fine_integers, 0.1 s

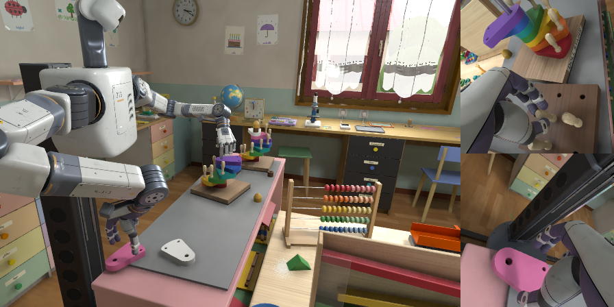R 219 -314 853, 0 0 -100, -84 54 0, 67, tips 15 6 124, 24 88 126, 7 88 126, -10 40 66, -21 39 59. L 442 292 885, 0 0 -100, -26 97 0, 11, tips 15 -33 124, 24 -58 125, 6 -59 125, -10 -41 66, -22 -39 60. Base. Camera 513 -939 1322, -3 95 -32, 100 3 1
21923,-31401,85334,15081,-27515,7,6742,1500,561,12437,2357,8792,12559,661,8815,12570,-980,3978,6571,-2098,3872,5937,44178,29193,88542,-4061,31136,-38,1061,1547,-3329,12419,2406,-5848,12545,614,-5931,12502,-967,-4056,6573,-2163,-3932,5981,0,0,0

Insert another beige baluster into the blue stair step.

21910,-31416,85301,15081,-27514,5,6746,1504,571,12439,2348,8844,12541,655,8878,12571,-985,3989,6580,-2070,3861,5930,44181,29188,88698,-4128,31128,-44,351,1546,-3720,12419,2405,-5352,12544,614,-5532,12501,-970,-4069,6572,-2128,-3960,5902,6,2,-2
